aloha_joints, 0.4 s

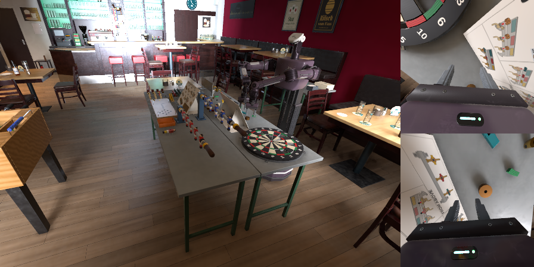R joints 85 41 -104 99 -73 -7 84, 461 -176 121, 0 0 -100, -90 44 0, 38. L joints 94 1 -119 72 -63 12 22, 510 -17 122, 0 0 -100, 61 -79 0, 62. Torso joints 785. Base. Camera 1807 1129 852, -47 -73 -50, -85 53 2
[1.646, 0.010, -2.085, 1.265, -1.093, 0.212, 0.380, 0.56, 1.488, 0.714, -1.823, 1.736, -1.272, -0.116, 1.467, 0.34, 0.785, 0.000, 0.000, 0.000]

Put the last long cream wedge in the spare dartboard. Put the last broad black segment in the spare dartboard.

[1.646, 0.010, -2.085, 1.264, -1.093, 0.212, 0.380, 0.56, 1.488, 0.713, -1.823, 1.735, -1.272, -0.116, 1.467, 0.34, 0.785, -0.032, -0.109, -0.064]
